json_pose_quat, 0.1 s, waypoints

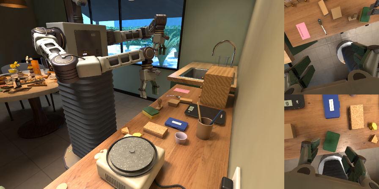R 601 -7 994, 17 -7 -98, -40 -92 0, 76. L 505 283 1175, 0 0 -100, 0 -100 0, 112. Camera 977 -691 1322, -49 78 -39, 85 53 1
{"right": {"position": [0.601, -0.007, 0.994], "rotation": [0.018, 0.975, -0.202, 0.092], "gripper": 0.076}, "left": {"position": [0.505, 0.283, 1.175], "rotation": [0.000, 1.000, 0.000, -0.001], "gripper": 0.112}}

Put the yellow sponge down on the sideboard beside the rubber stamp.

{"done": true}
